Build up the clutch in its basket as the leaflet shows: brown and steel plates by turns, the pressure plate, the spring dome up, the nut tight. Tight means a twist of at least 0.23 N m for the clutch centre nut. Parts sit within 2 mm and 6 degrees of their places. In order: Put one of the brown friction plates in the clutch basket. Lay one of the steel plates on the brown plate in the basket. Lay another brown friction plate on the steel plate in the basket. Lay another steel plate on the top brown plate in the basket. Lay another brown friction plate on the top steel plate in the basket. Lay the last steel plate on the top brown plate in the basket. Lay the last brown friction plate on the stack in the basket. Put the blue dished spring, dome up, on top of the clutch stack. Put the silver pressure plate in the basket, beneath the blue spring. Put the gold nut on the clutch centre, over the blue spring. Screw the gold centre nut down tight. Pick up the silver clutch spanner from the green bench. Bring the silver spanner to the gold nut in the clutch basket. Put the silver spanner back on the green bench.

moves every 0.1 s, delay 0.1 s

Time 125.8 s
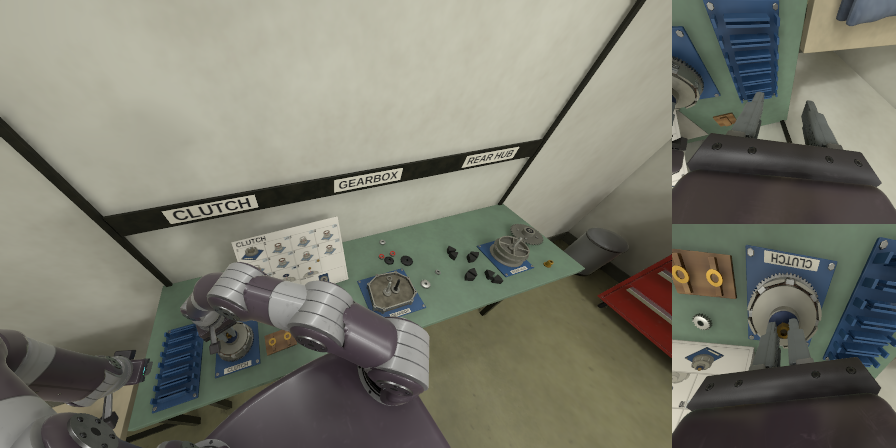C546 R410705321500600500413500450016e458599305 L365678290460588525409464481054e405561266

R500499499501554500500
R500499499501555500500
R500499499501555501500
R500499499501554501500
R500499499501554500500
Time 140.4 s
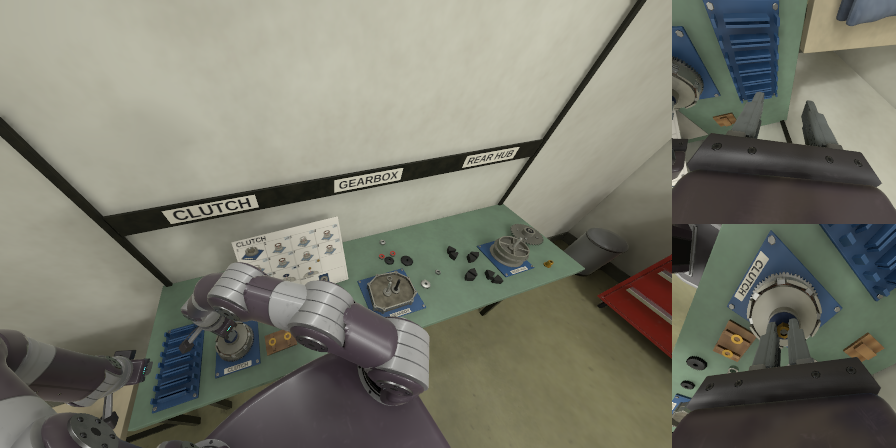C546 R410705321500600500412500547016e458599305 L366678290460588525409464481054e405561266

R501499499501554500500
R501499499501554500500
R501499499501551500500
R501499499500532500500
R501499499500512500500
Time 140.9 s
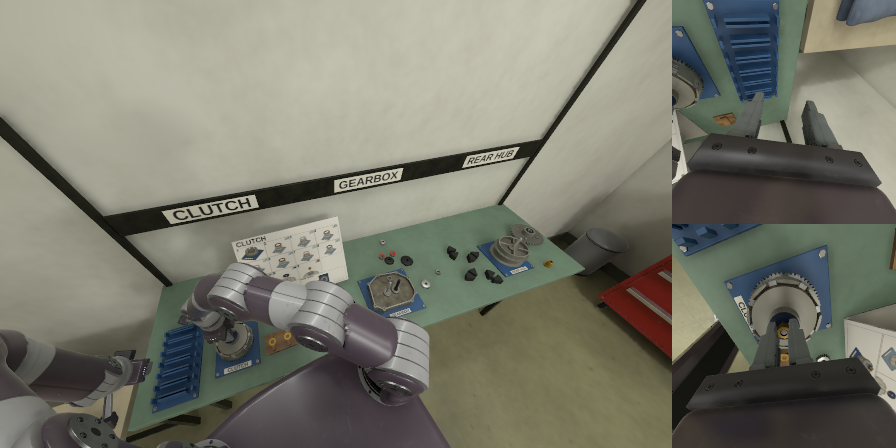C546 R410706321500600500490500600016e458599305 L366678290460588525409464481054e405560266

hold
hold
R501499499500499500510
hold
R501499500500496500500
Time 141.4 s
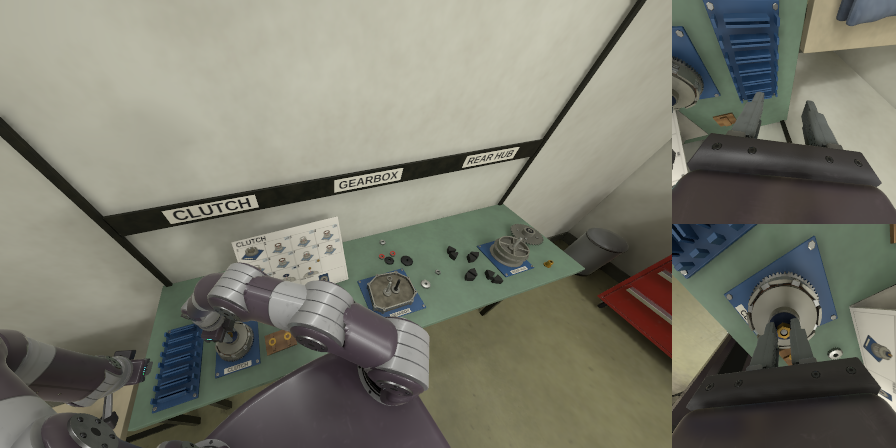C546 R410706321500600500501500600026e458600305 L366678290460588525409464481054e405561266

R502499500500478500500
R502499500500458501500
R501499500499447501500
R501499500499445500500
R501499499499446500500
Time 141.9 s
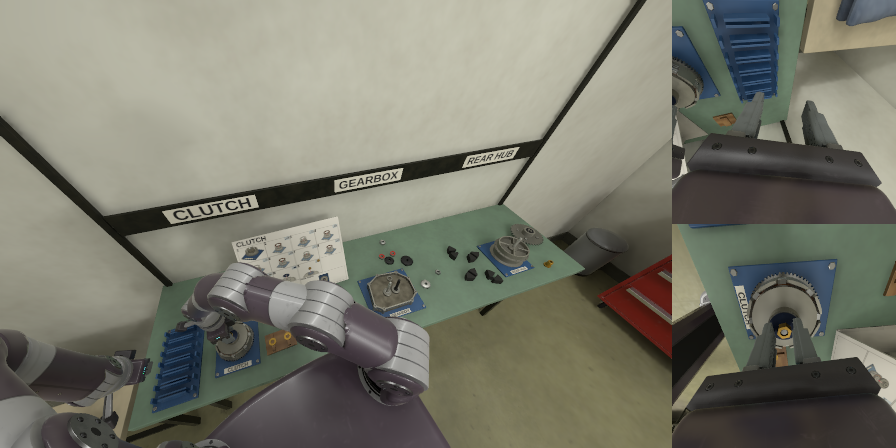C546 R410706321500600500451500587026e458599305 L366678290460588525409464481054e405561266

R501499499499447500500
R502499500499446500500
R502499500499445501500
R501499500499446501500
R501499499500446500500
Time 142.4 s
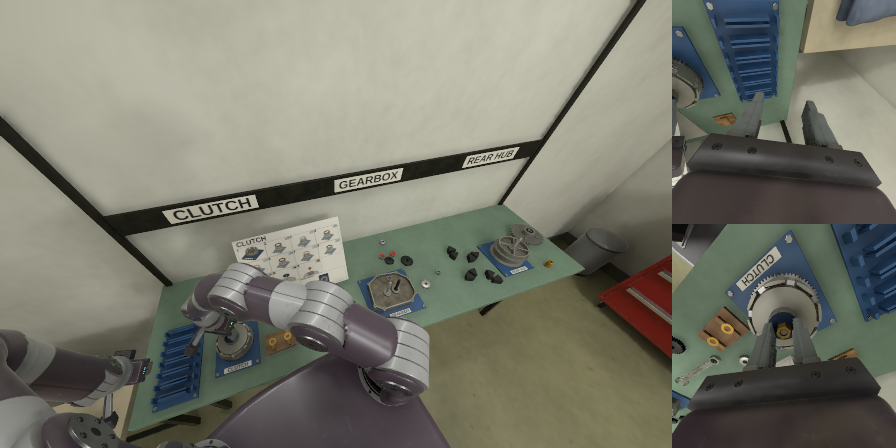C546 R410706321500600500400500505026e458600306 L366678290460588525409464481054e405561266

R502499499500447500500
R502499499499446500500
R501499500499446500500
R501499500499446500500
R501499500499446501500
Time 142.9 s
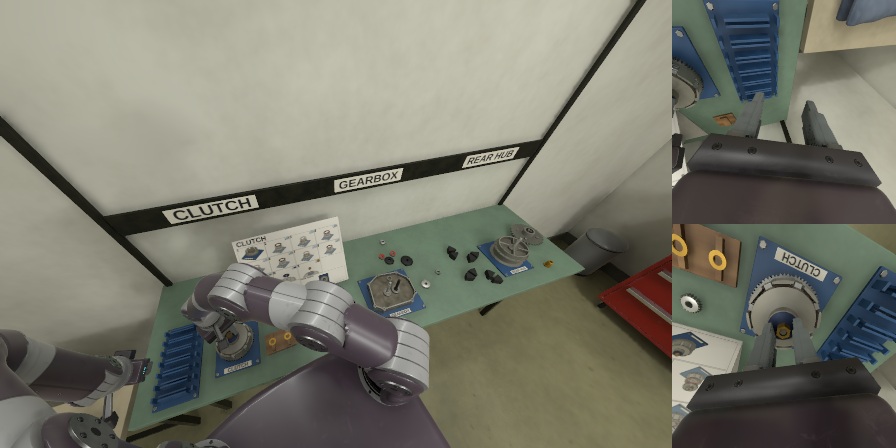C546 R410706321500600500442500418026e458600305 L366678290460588525409464481054e405561266

R501499500499446501500
R502499500500446500500
R502499499500446500500
R501499499499446500500
R501499500499445501500
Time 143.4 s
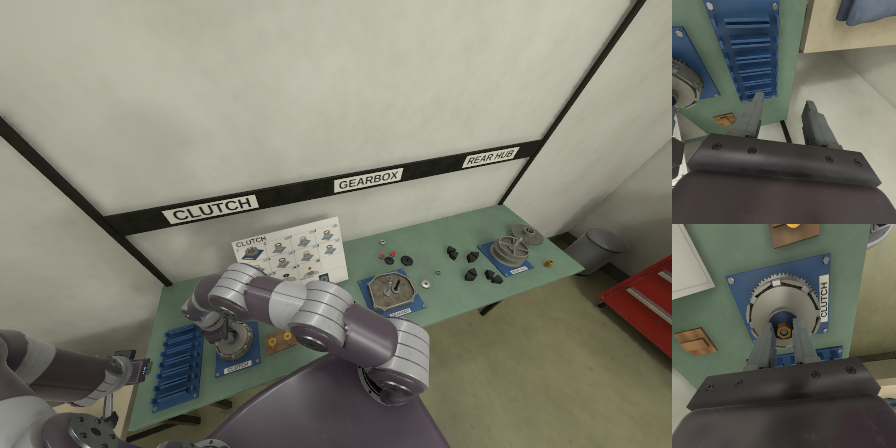C546 R410706321500600500547500412026e458600305 L366678290460588525409464481054e405561266

R501499500500446501500
R501499500500447500500
R501499499499446500500
R501499499499446501500
R501499500499446501500
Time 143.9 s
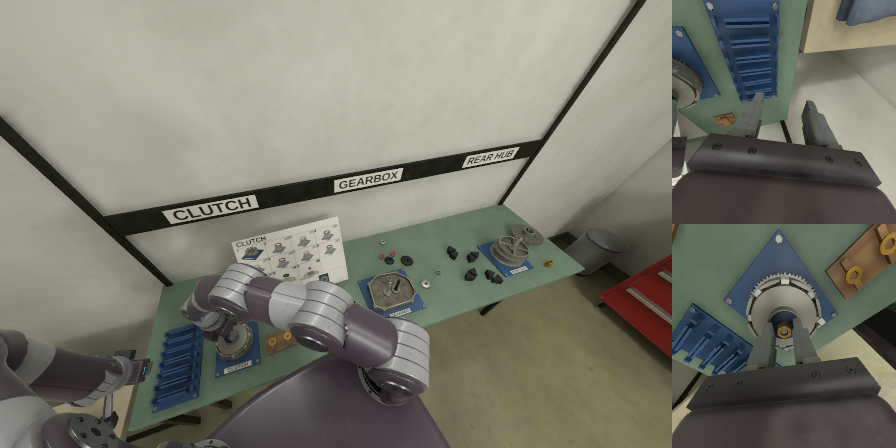C546 R410706321500600500600500493026e458600305 L366678290460588525409464481054e405561266

R502499500500449500500
R502499500500468500500
hold
hold
hold
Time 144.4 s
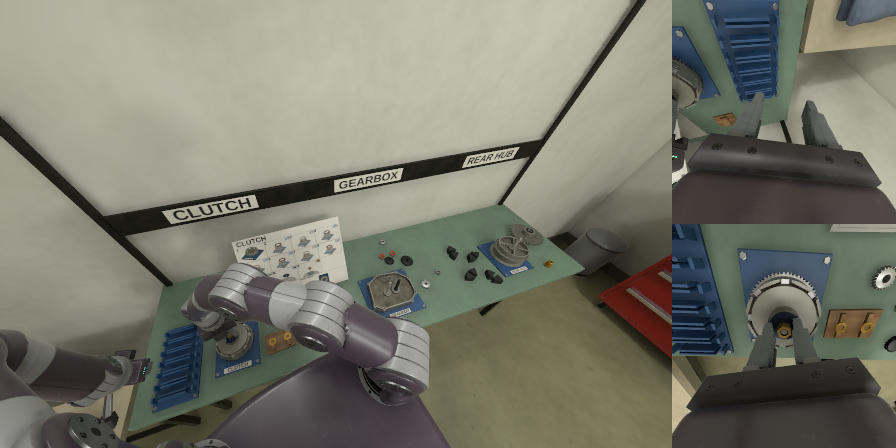C546 R410706321500600500587500550026e458600305 L366678290460588525409464481054e405561266

R501499499500500500474
hold
hold
hold
R501499499500512501500
R501499499501534501500e497497501 Le501500500
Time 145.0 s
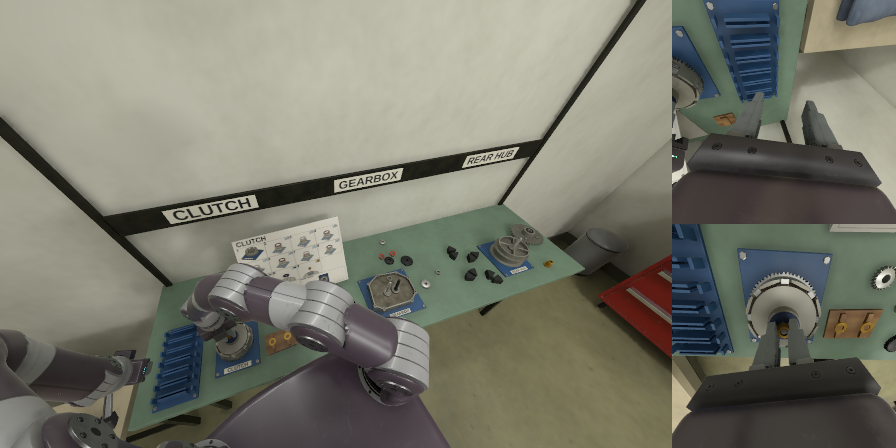C546 R410706321500600500587500550016e458600305 L366678290460588525409464481054e405561266

R501499499501549500500
R501499499501553500500
R501499499501554500500
R501499499501555500500
R501499499500555500500
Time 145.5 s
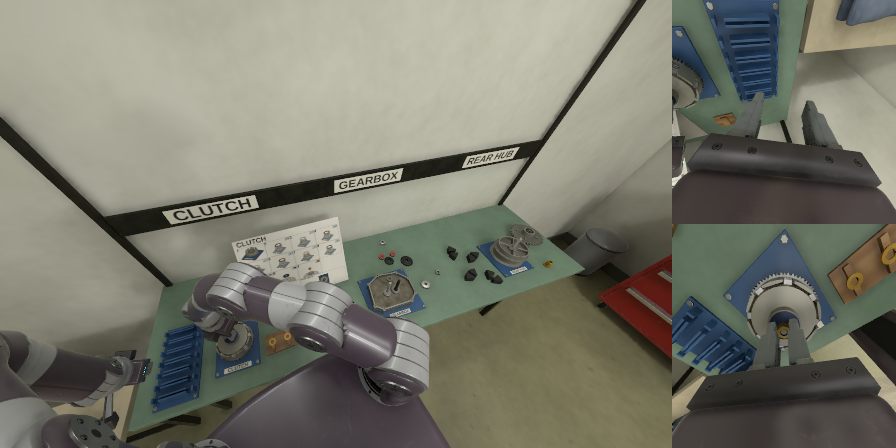C546 R410706321500600501595500470016e457599305 L366678290460588525409464481054e405561266

R501499499500554500500
R501499499500554500500
R501499499501554500500
R501499499501554500500
R501499499501554500500
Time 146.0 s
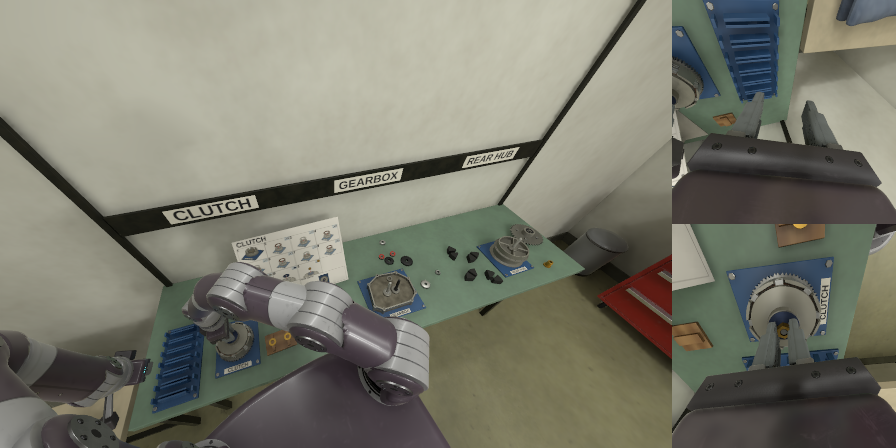C546 R410706321500600500526500403016e458599305 L366678290460588525409464481054e405561265

R501499499500554500500
R501499499500554500500
R501499499501554500500
R501499499501555500500
R501499499501554500500
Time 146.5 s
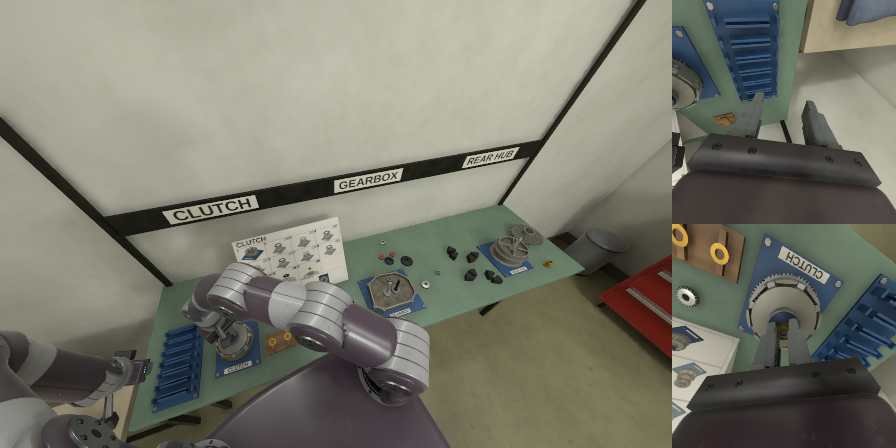C546 R410706321500600500432500427016e457600305 L366678290460588525409464481054e405561265

R501499499501554500500
R501499499501554500500
R501499499501554500500
R501499499501554500500
R501499499501554500500
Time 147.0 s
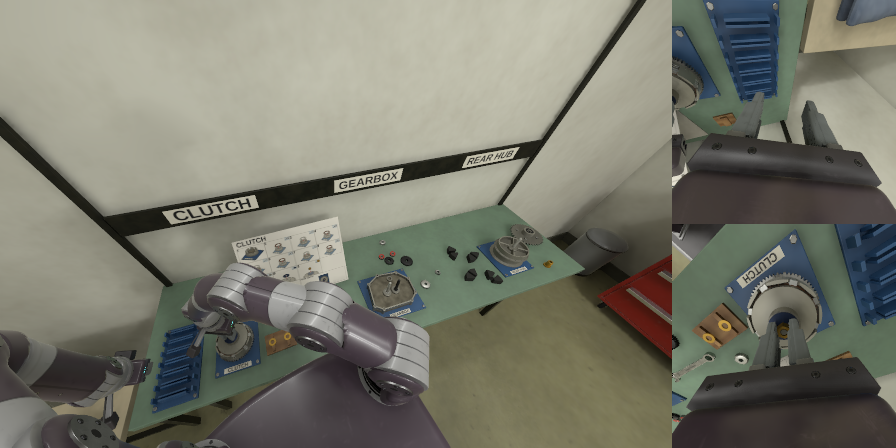C546 R410706321500600500404500528016e457600305 L365678290460588525409464481054e405561265

R501499499501554500500
R501499499501554500500
R501499499501554500500
R501499499501554500500
R501499499501542500500
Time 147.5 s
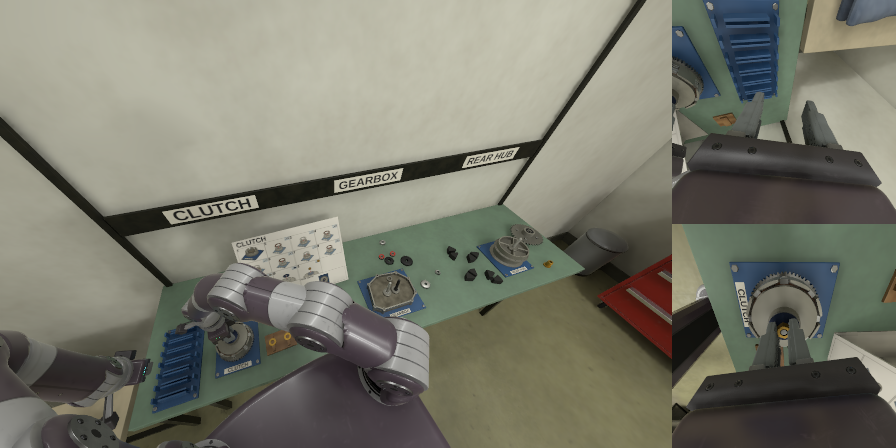C546 R410706321500600500463500593016e458600305 L366678290460588525409464481054e405561265

R501499499500521500500
hold
hold
R501499499500500501510
hold
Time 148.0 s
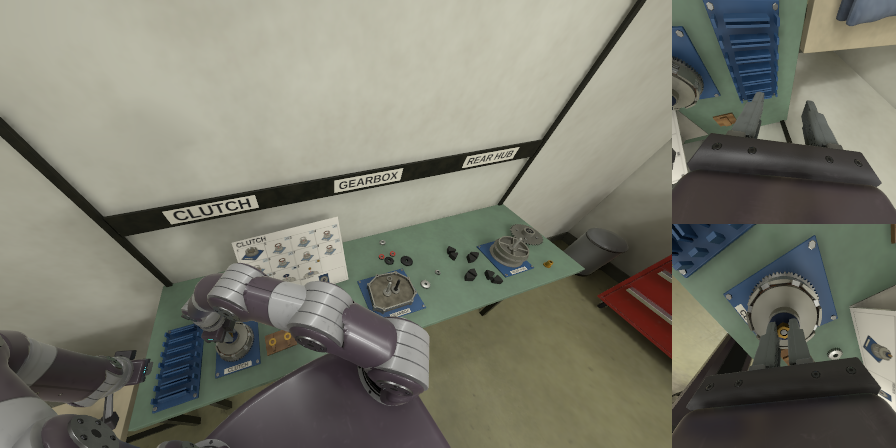C546 R410706321500600500501500600016e458600305 L366678290460588525409464481054e405561266

hold
hold
R501499500500496500500
R501499500500478500500
R501499500500458500500
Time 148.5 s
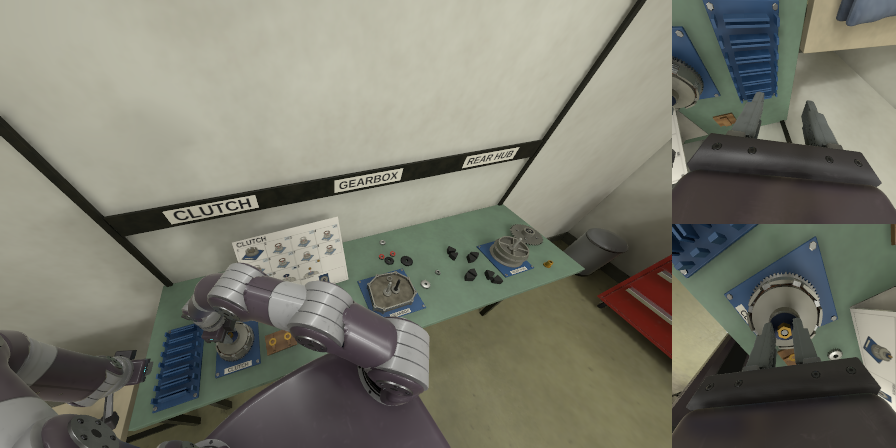C546 R410706321500600500495500600026e458600305 L366678290460588525409464481054e405561266

R502499500499448500500
R502499499499445500500
R501499499499445500500
R501499500499446500500
R501499500499447501500
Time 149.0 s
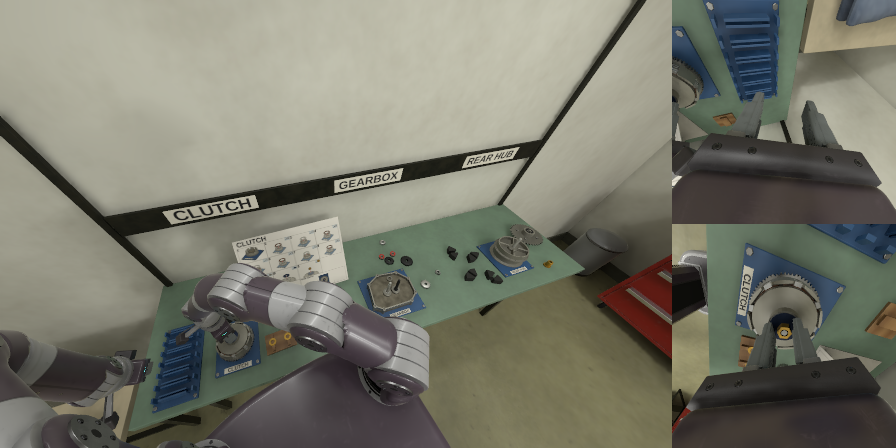C546 R410706321500600500420500560026e458600305 L366678290460588525409464481054e405561266

R502499500499446501500
R502499500500446500500
R501499500500446500500
R501499499499446500500
R501499499499446500500
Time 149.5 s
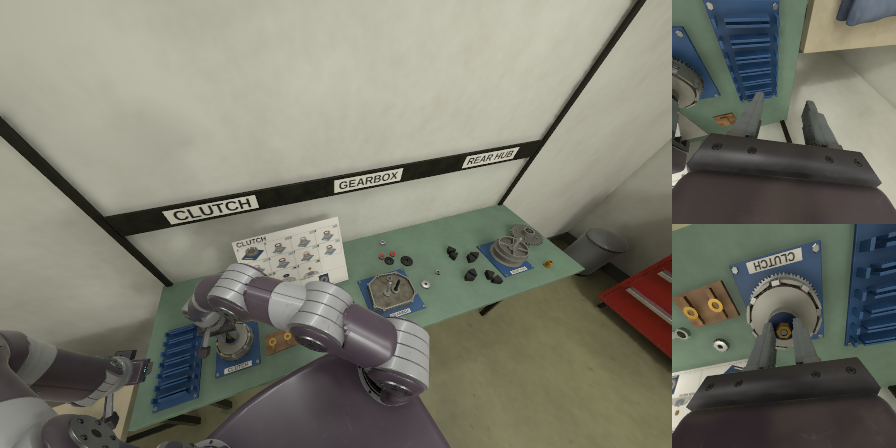C546 R410706321500600501406500466026e458600305 L366678290460588525409464481054e405561266

R501499500499446500500
R501499500499445500500
R502499499499446501500
R502499499499446501500
R501499500500446500500
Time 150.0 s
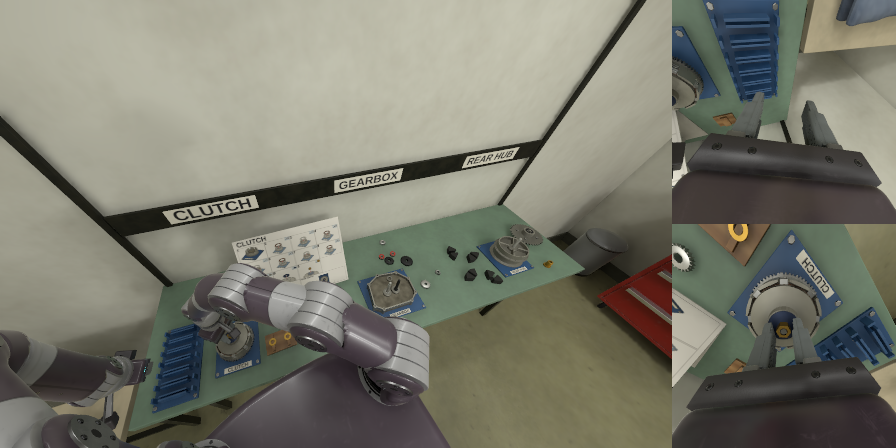C546 R411706321500600500489500401026e458600306 L366678290460588525409464481054e405561266

R501499500500446500500
R502499499499447500500
R502499499499446500500
R501499500500446501500
R501499500500446501500
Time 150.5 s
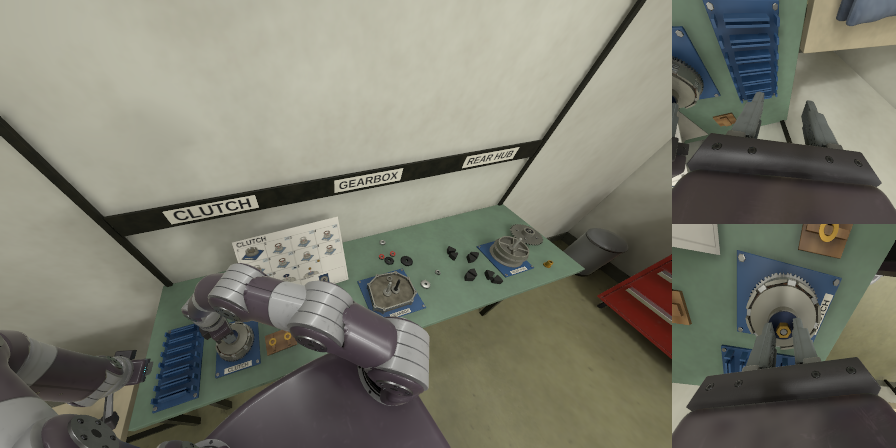C546 R410706321500600500578500438026e458600305 L366678290460588525409464481054e405561266

R501499500499446500500
R501499499499446500500
R502499499499446501500
R502499500500449501500
R501499500500469500500
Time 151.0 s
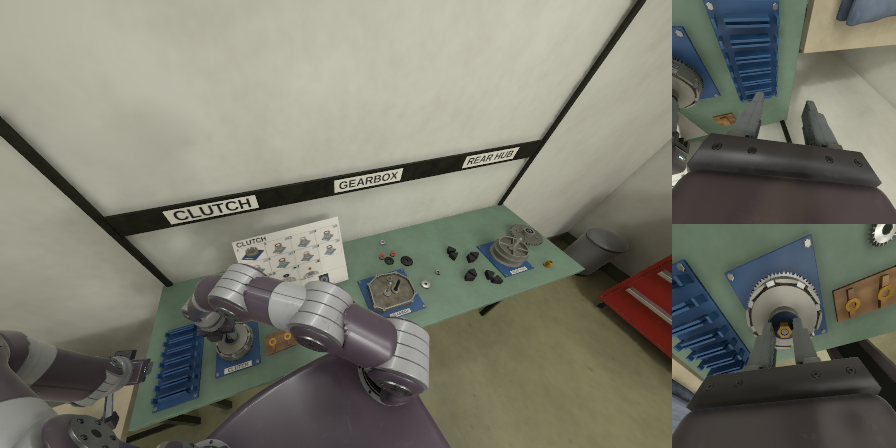C546 R411706321500600500595500532026e458600305 L366678290460588525409464481054e405561266

R501499499500489500500
hold
R502499500500500500500
R501499500
R501499500500500500474
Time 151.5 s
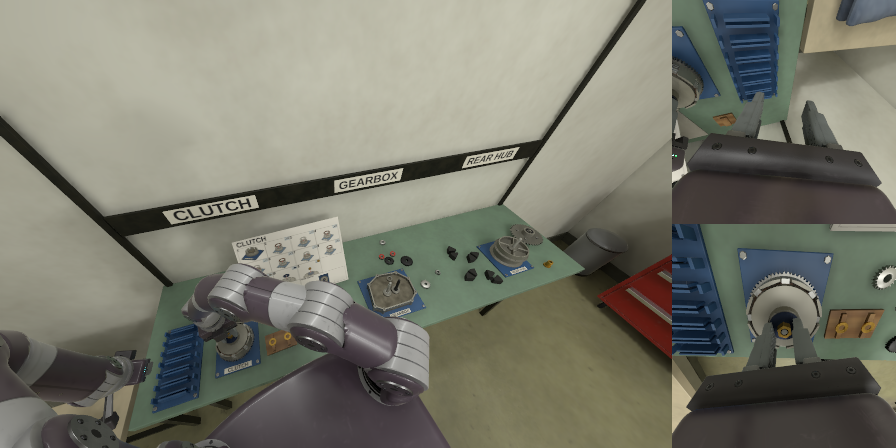C546 R411706321500600500587500550026e458600305 L366678290460588525409464481054e405561266

hold
hold
hold
R501499499500512501500
R501499499500531500500
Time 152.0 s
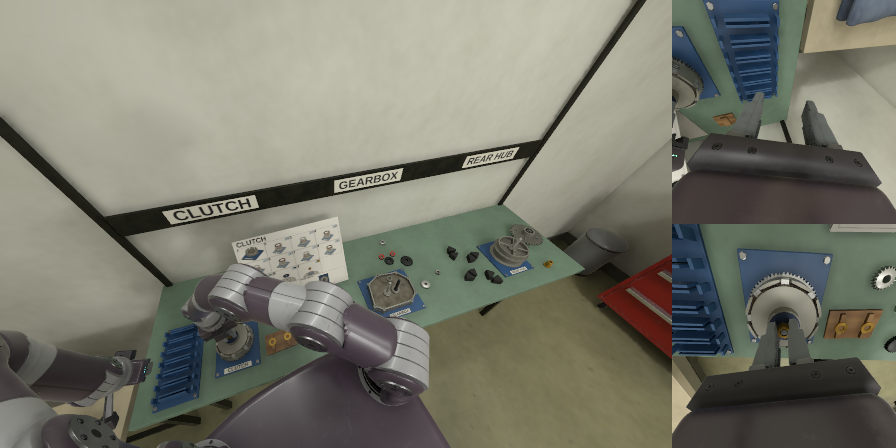C546 R410706321500600500588500548016e458600305 L366678290460588525409464481054e405561266

R501499499501545500500
R501499499501550500500
R501499499501551500500
R501499499501551500500
R501499499501550500500
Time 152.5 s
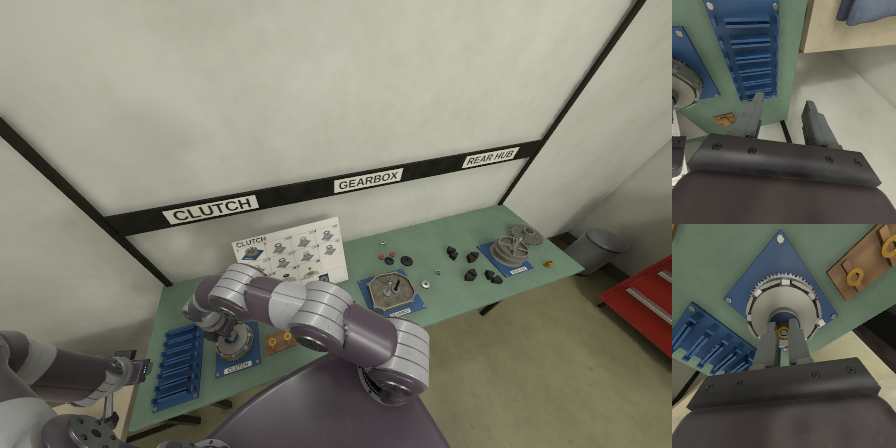C546 R410706321500600500590500457016e458600305 L366678290460588525409464481054e405561266

R501499499500551500500
R501499499500551500500
R501499499501550500500
R501499499501550500500
R501499499500551500500
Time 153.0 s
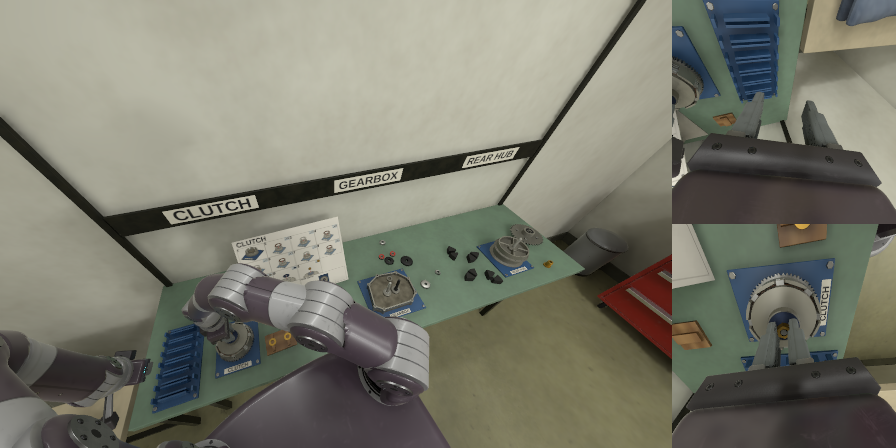C546 R410706321500600501519501402016e458600305 L366678290460588525409464481054e405561266

R501499499500551500500
R501499499500551500500
R501499499501550500500
R501499499501550500500
R501499499500539500500
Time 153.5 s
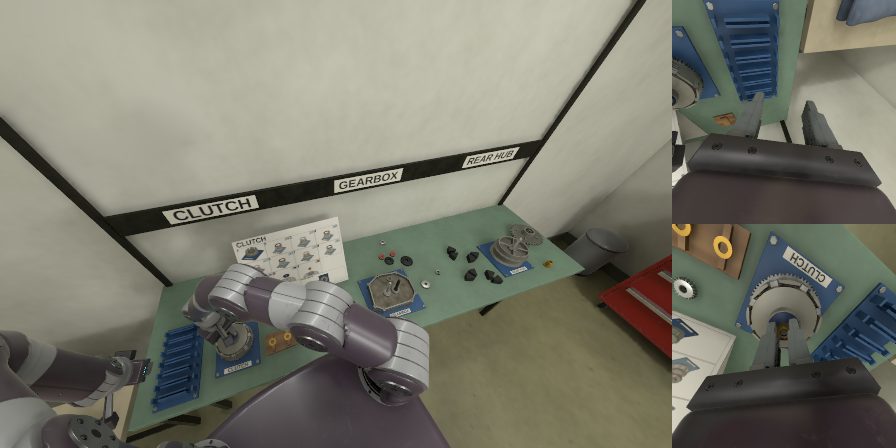C546 R410707321500600500439500421016e458600305 L366678290460588525409464481054e405561266

R501499499500520500500
hold
hold
hold
R501499499500500500510
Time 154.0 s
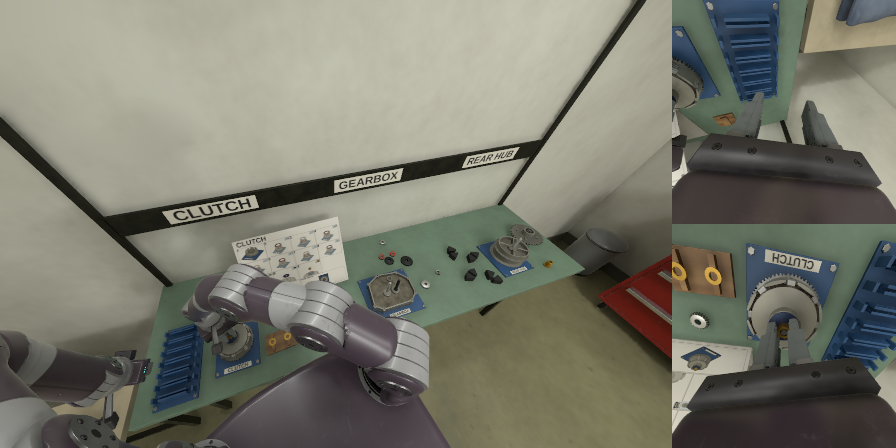C546 R410707321500600500420500440016e458600305 L366678290460588525409464481054e405561266

R501499499500500500509
hold
hold
R501499500500490500500
R501499500500471500500
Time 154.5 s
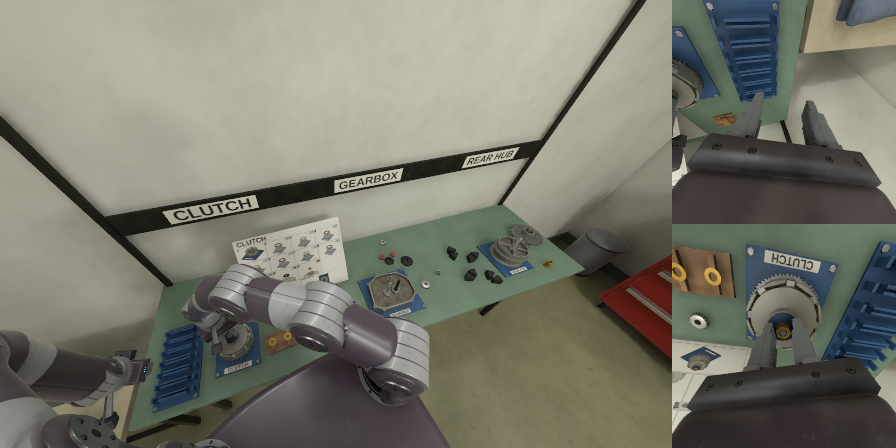C546 R410707321500600500421500438025e458600305 L366678290460588525409464481054e405561266

R501499500499458501500
R502499500499453501500
R502499500499453500500
R501499499500453500500
R501501499500464500497
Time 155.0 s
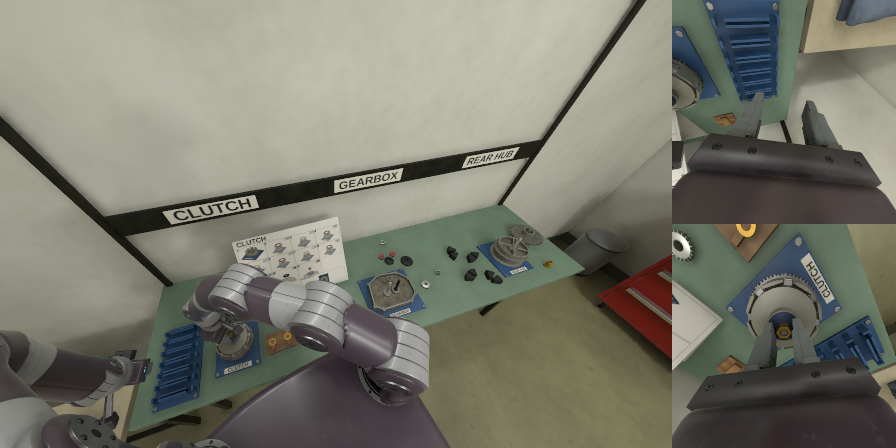C546 R410707321500600500488500401025e458600306 L366678290460588525409464481054e405561266

R501503499500482500500
R501505500
R501506500
R502507500500501500478
hold
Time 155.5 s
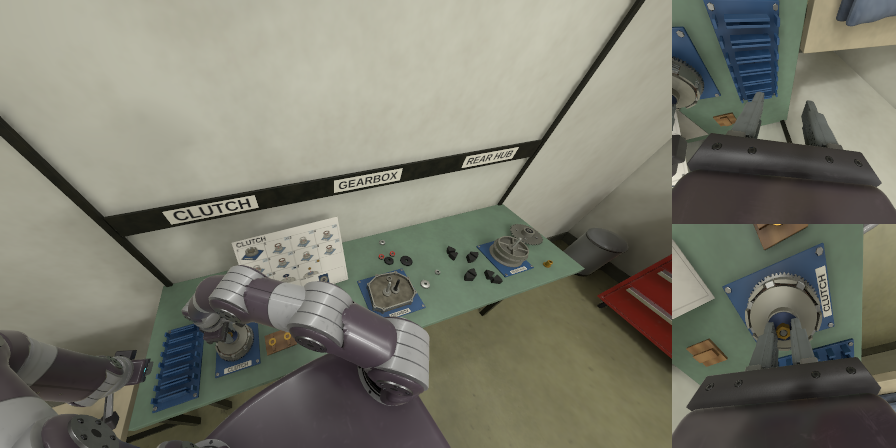C546 R409707322500600501512501401016e457602306 L365678290460588525409464481054e404561266

hold
hold
R502508499499504500500
R502508499500520500500
R502509499500538500500
